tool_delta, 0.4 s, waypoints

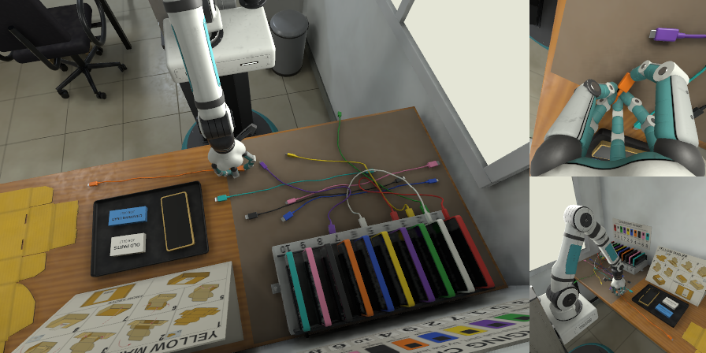R -117 762 349, 1 100 0, -18 0 -98, 10, tips 0 -14 147, 41 -13 144, 7 9 148, -8 11 148, -7 -3 148. Base. Camera 1599, -2 92 39, 100 2 0

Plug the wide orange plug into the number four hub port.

R499499506500498500490t500509499i502499502m494492501r507491500l503502500 B500500500
